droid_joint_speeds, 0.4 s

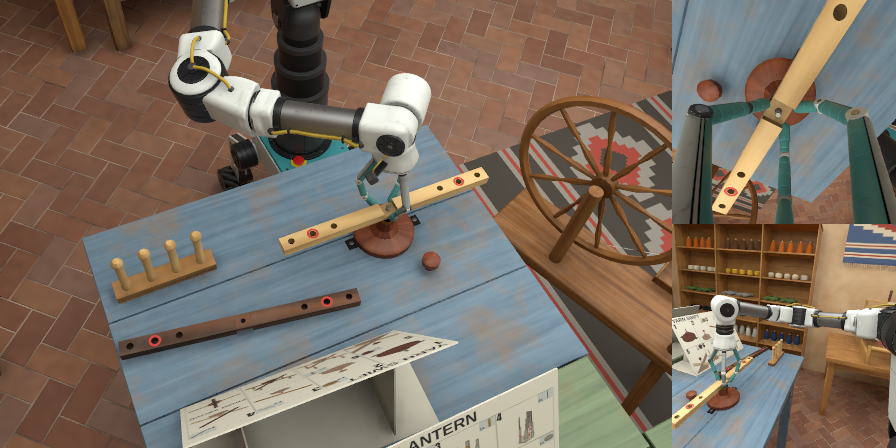R joints 85 33 -74 80 -101 99 49, 606 -115 88, 1 0 -100, -100 6 -1, 32, tips 0 -27 199, 17 10 198, -16 11 198. Torso joints 275. Base. Camera 1230 -629 1187, -47 30 -83, 47 88 5

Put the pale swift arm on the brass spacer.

[-0.02, 0.00, 0.00, 0.00, -0.01, -0.02, 0.00, 0.91, 0.000, 0.000, 0.000, 0.000, 0.000, 0.000, 0.000, 0.000, 0.000, 0.000, 0.000, 0.000, 0.000]
